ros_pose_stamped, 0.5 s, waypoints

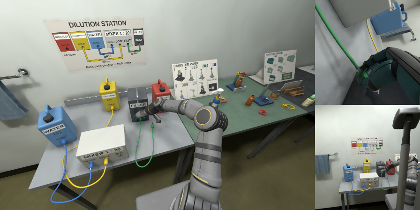R 588 95 50, 39 7 -92, 12 98 13, 12, tips 13 25 104, 21 49 106, 6 49 105. Base. Camera 20 136 658, 73 -21 -65, -27 -96 0
pose: {position: {x: 0.5877, y: 0.0947, z: 0.0499}, orientation: {x: 0.073, y: 0.977, z: 0.053, w: 0.194}}
gripper: {position: 0.0119}
thumb: {thumb_x: 0.0127, thumb_y: 0.0247, thumb_z: 0.1038}
index: {index_x: 0.0208, index_y: 0.0490, index_z: 0.1057}
middle: {middle_x: 0.0055, middle_y: 0.0493, middle_z: 0.1047}
base: {forward: 0.0000, left: 0.0000, turn_left: 0.000}

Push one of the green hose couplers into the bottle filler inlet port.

pose: {position: {x: 0.5931, y: 0.0895, z: 0.0515}, orientation: {x: 0.114, y: 0.938, z: 0.264, w: 0.194}}
gripper: {position: 0.0000}
thumb: {thumb_x: 0.0137, thumb_y: 0.0428, thumb_z: 0.0978}
index: {index_x: 0.0183, index_y: 0.0386, index_z: 0.1018}
middle: {middle_x: 0.0048, middle_y: 0.0409, middle_z: 0.1010}
